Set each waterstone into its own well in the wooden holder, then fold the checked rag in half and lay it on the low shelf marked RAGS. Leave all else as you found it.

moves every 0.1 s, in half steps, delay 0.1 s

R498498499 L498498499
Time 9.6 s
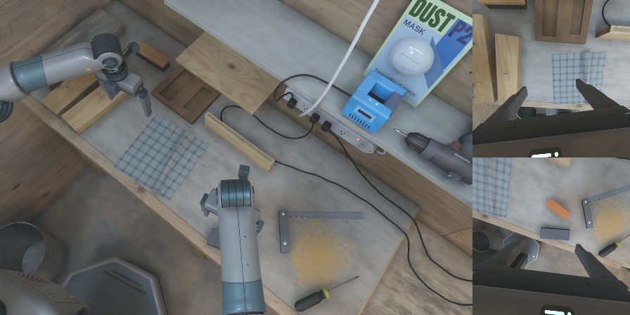C566 R509740310500600500591500458128e509668224 L427750408500600500591500458128e349697375

B503500494
B511499479
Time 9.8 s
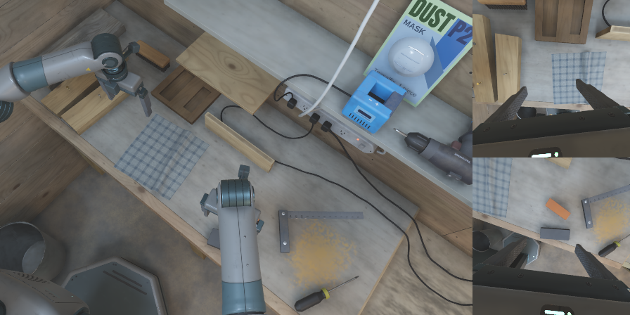C566 R510740309500600500590500457128e509668224 L428750408500600500590500457128e350697375

B520497461
B527496449
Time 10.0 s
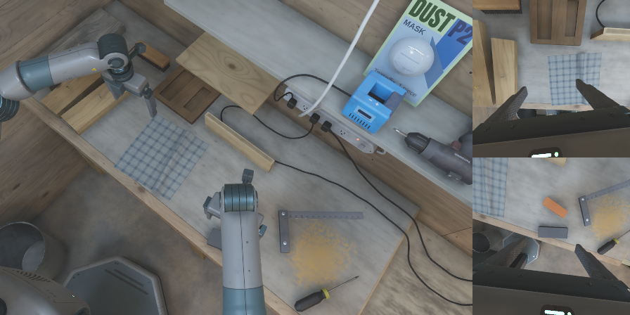C566 R514739305500600500588500452128e510668220 L438750408500600500588500452128e360697379

B529496445
B526496450
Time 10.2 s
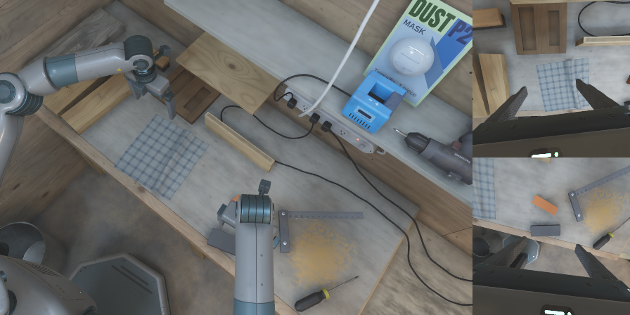C566 R524740298500600500584500445128e511668214 L457751407500600500584500445128e375697385

B518497464
B508499483
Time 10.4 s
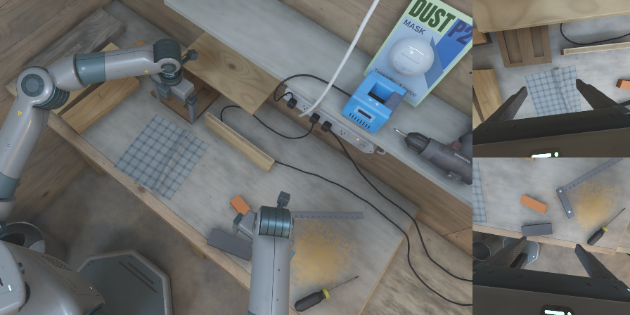C566 R531741293499600500580500440128e512668209 L470751406499600500580501440128e386697388

hold
hold
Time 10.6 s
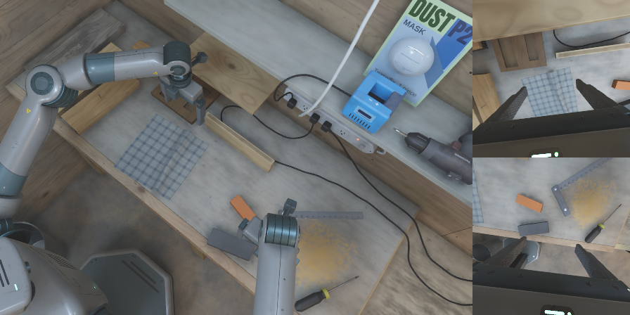C566 R530740291500600500580500440128e512668208 L470750405499600500580501440128e387697388

hold
hold
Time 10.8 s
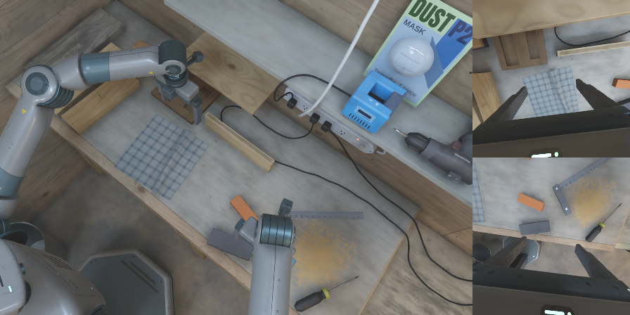C566 R529739291500600500580500440128e512667208 L469750405500600500580500440128e387697388

hold
hold
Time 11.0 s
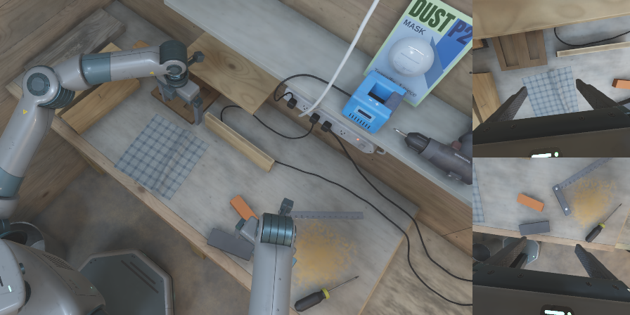C566 R530740292500600500580500440128e512668208 L470750405500600500580500440128e387697388

hold
hold
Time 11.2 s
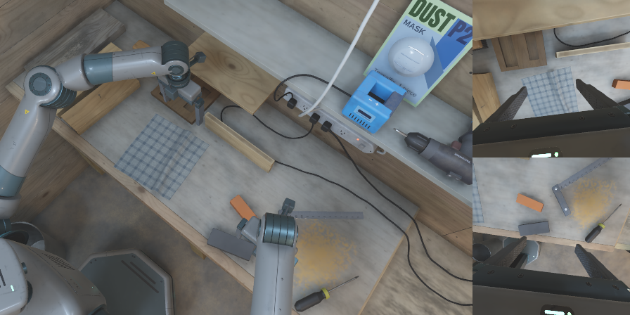C566 R530740292500600500580500440128e512668208 L470750405500600500580500440128e387697388

hold
hold
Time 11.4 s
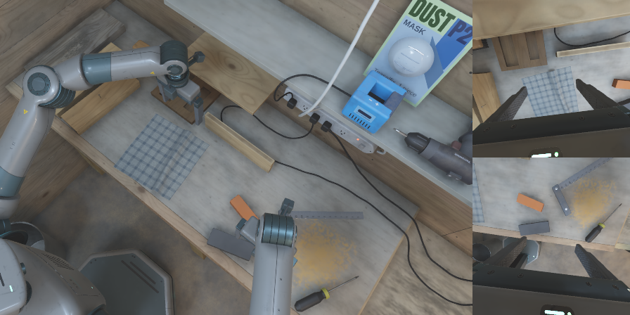C566 R530740292500600500580500440128e512668208 L470750405500600500580500440128e387697388

hold
L511506467503512497460
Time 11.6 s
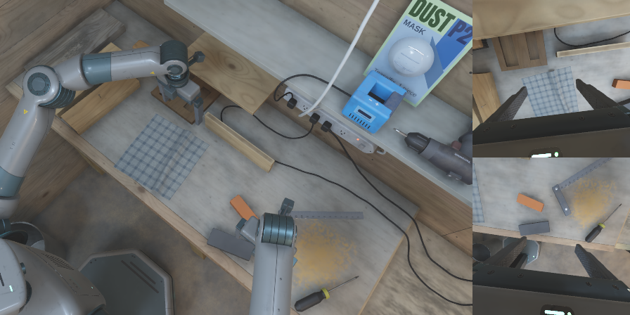C566 R530740292500600500580500440128e512668208 L470750405500600500580500440128e387697388

L525512432508524493460
L540518393511538488465
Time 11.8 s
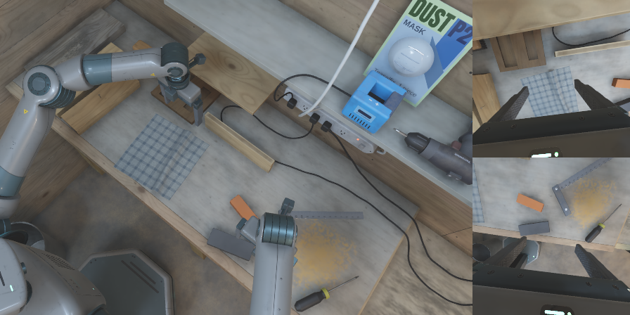C566 R530740292500600500580500440128e512668208 L472751400501600502576500435090e387697388

L549522374512544486500
L552526365512548484500
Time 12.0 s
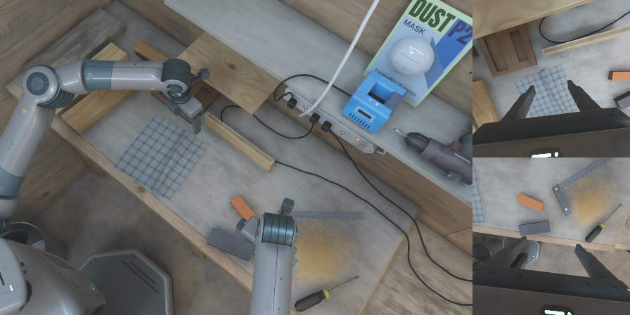C566 R530740292500600500580500440128e512668208 L476753389506600506567500425085e388696387

L554528364511548482500e525500486
L554528364509550481500e530500482
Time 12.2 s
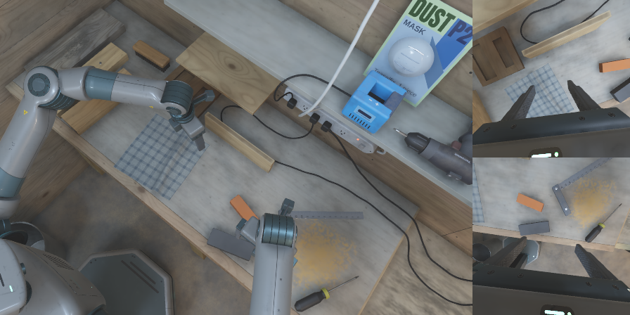C566 R530740291500600500580500440128e512668208 L482756377512599508555501416085e390696386

L556528361509550481500
L556526361506550479500
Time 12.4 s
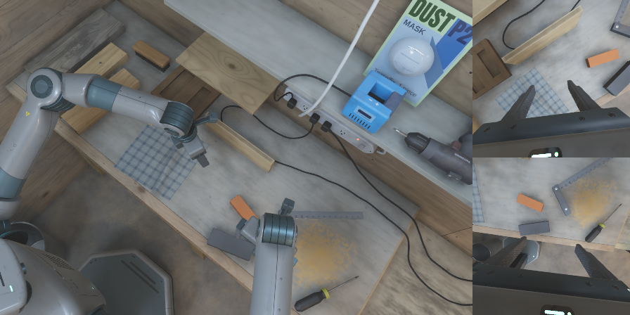C566 R530740292500600500580500440128e512668208 L487759365519598509541501409085e393695384

L556526361504550480500
L554528364504550478500
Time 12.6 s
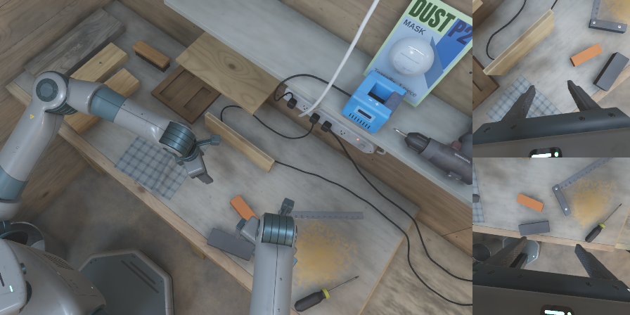C566 R530740291500600500580500440128e512668208 L492761352526596507526500403085e397697382

L554528362502550479500
L554528362500550479500e553532475
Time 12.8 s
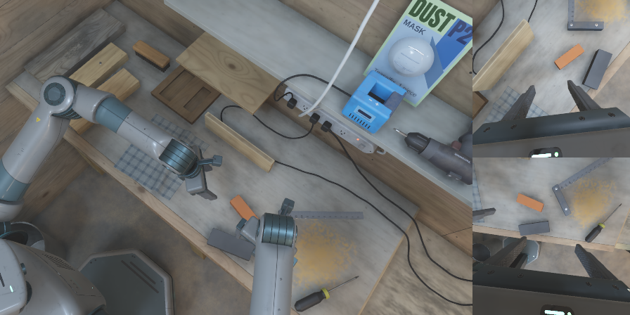C566 R530740292500600500580500440128e512668208 L497764340533594504511500401085e401699380

L556526361497548478500e556532470
L556526363497548478500e558540470
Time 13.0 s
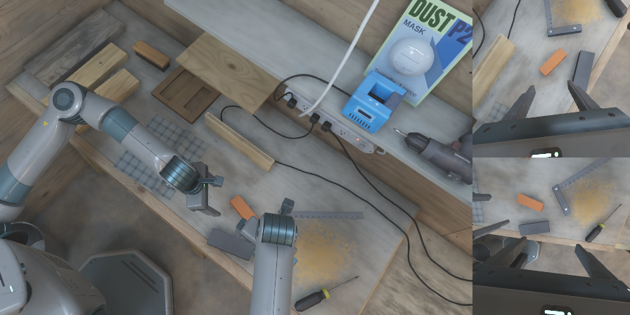C566 R530740292500600500580500440128e512667208 L503767328539592498496500400085e406701377

L555528366497548478500e560550469
L547534381496544480500e553558475
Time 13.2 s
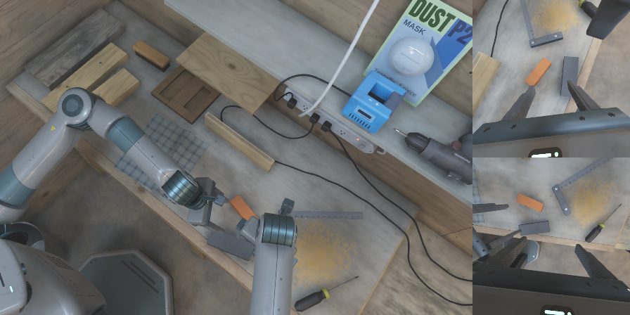C566 R530740291500600500580500440128e512667208 L508769316544589491481500402085e412705374

L537544403495536485500e546560480
L523552439495522489500e531554491
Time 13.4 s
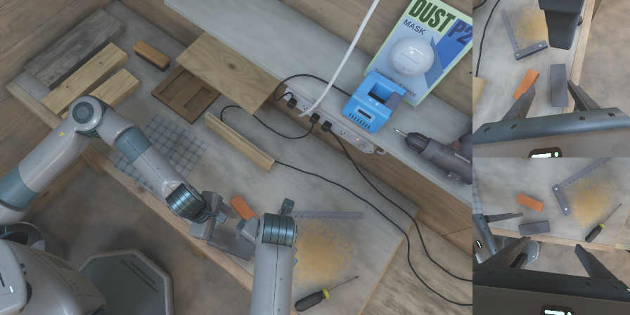C566 R530740291500600500580500440128e512667208 L512773306547587485469500405085e416710372

L509554468
L501538489499504496500
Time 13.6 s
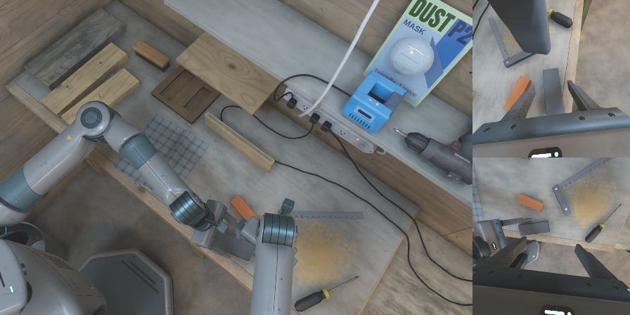C566 R530740292500600500580500440128e512667209 L514778302548586481465500406085e418714372

L497518497
hold
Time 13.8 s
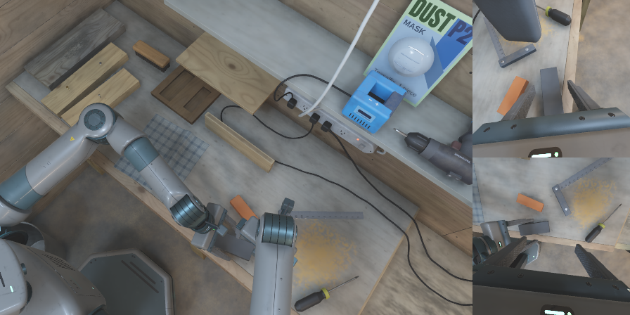C566 R530740292500600500580500440128e512667208 L514781302549585481464500407085e418716372

hold
hold
hold
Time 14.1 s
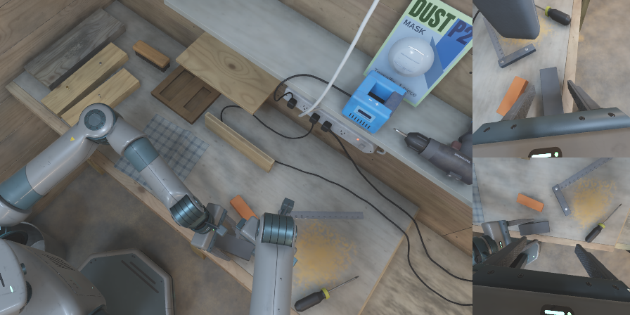C566 R530740292500600500580500440128e512667208 L514781302549585481464500407085e418716372

hold
L496496501
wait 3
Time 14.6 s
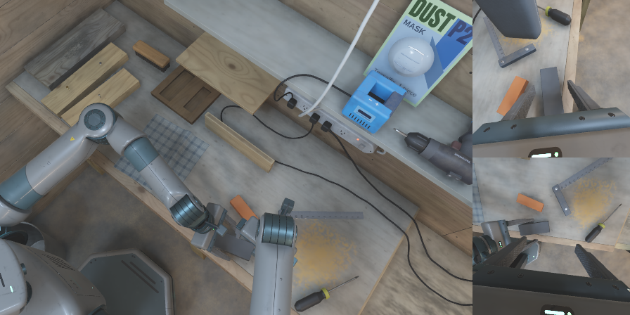C566 R530740292500600500580500440128e512667208 L514781302549585481464500407085e418715372

L494514502
L493532504
L493546504
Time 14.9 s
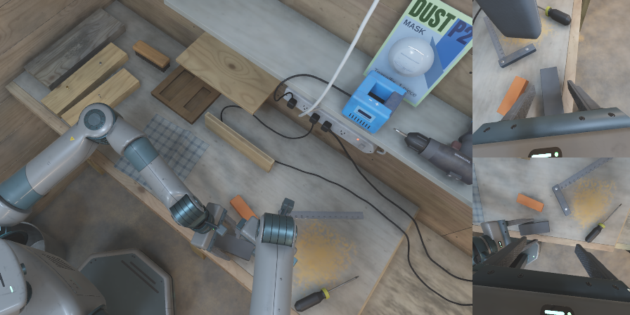C566 R530740292500600500580500440128e512667208 L513782302549585481464500407085e418717373

L493546504
L494530502
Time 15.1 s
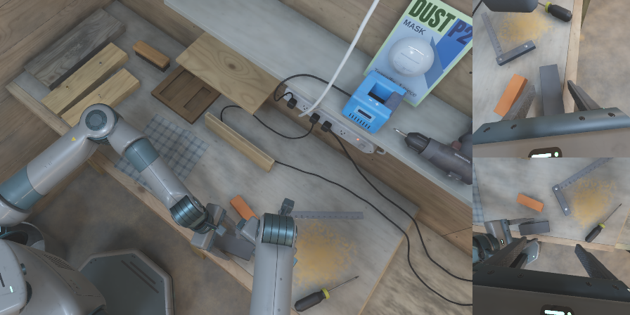C566 R530740292500600500580500440128e512667208 L513787303549585481464500407085e418720373

hold
hold
